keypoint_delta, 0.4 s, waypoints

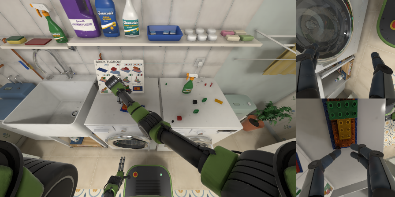R -201 665 503, -2 99 -13, -21 -13 -97, 22, tips 0 -20 145, 12 20 147, -12 19 147. L -219 1084 95, 0 69 72, 0 72 -69, 126, tips 0 75 145, 12 -74 147, -12 -74 147. Base. Head 0 52. Camera 1595, 0 78 62, 100 0 0

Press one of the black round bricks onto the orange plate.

R500512500498500494500500503t500500500i500500500m500500500 L500500500500500500500500500 B500500500
